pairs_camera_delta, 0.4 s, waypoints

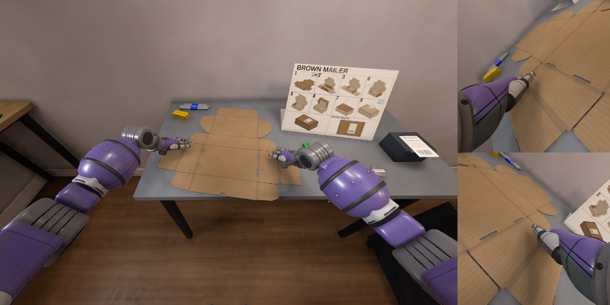R 221 77 671, 0 72 69, -9 -69 72, 30, tips 55 104 74, 25 143 98, 4 155 100, -18 145 97. L -236 28 715, -3 71 70, -37 64 -67, 30, tips 55 -104 74, 26 -143 98, 4 -155 100, -18 -145 97. Base. Head 0 49. Camera 1371, 0 -66 -75

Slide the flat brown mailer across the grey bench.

R: position x=-1 y=+11 z=-14 rotation rx=-1.3 ry=-0.8 rz=-1.2 grip=-1 thumb thumb_x=+0 thumb_y=+0 thumb_z=+0 index index_x=+4 index_y=+2 index_z=-4 middle middle_x=+1 middle_y=-4 middle_z=+4 ring ring_x=+0 ring_y=+0 ring_z=+0 | L: position x=+7 y=+19 z=-21 rotation rx=-1.3 ry=-1.1 rz=-0.4 grip=-1 thumb thumb_x=+0 thumb_y=+0 thumb_z=+0 index index_x=+3 index_y=-1 index_z=-4 middle middle_x=+2 middle_y=+4 middle_z=+4 ring ring_x=+0 ring_y=+0 ring_z=+0 | base forward=+0 left=+0 turn_left=+0.0
